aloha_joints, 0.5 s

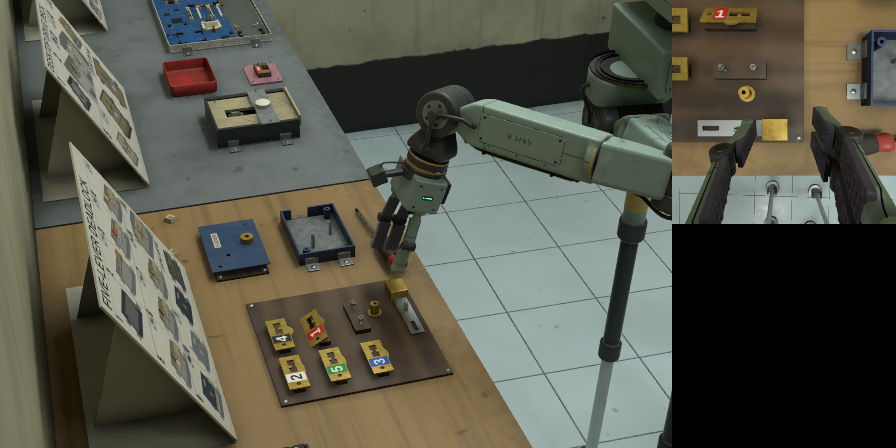R joints -86 105 76 129 84 79 -50, 640 121 76, 31 2 -95, 9 -100 0, 54. Torso joints 577. Base. Camera 982 1520 1063, -15 -82 -55, -98 18 -1
[-1.505, 1.826, 1.330, 2.243, 1.462, 1.387, -0.880, 0.45, 0.577, 0.000, 0.000, 0.000]

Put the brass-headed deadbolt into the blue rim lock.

[-1.544, 1.774, 1.426, 2.296, 1.564, 1.333, -0.881, 0.40, 0.577, 0.000, 0.000, 0.000]
